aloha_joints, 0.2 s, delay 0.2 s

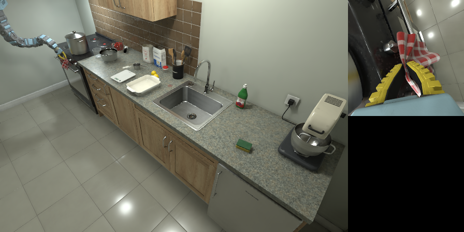R joints -64 4 -29 30 -52 -32 27, 265 514 864, 14 41 -90, 24 -90 -37, 3. Torso joints 366. Base. Camera 3049 853 1982, -69 29 -66, 40 92 -1
[-1.113, 0.067, -0.502, 0.527, -0.912, -0.551, 0.464, 0.04, 0.366, 0.000, 0.000, 0.000]

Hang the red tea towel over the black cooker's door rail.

[-1.070, 0.052, -0.491, 0.509, -0.850, -0.527, 0.490, 0.04, 0.365, 0.000, 0.000, 0.000]
